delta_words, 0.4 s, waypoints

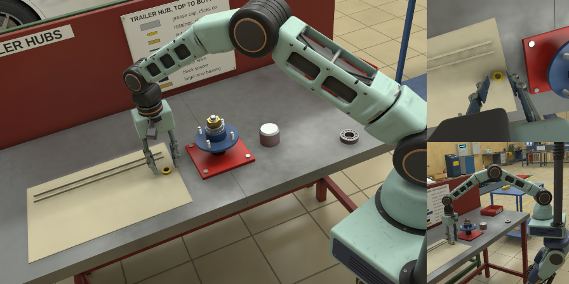R -234 732 845, -1 100 0, 93 1 37, 50. Base. Camera 1619, -8 62 78, 99 13 0

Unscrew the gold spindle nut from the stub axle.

R right 25 up 108 away 8 cw 18 B500500500
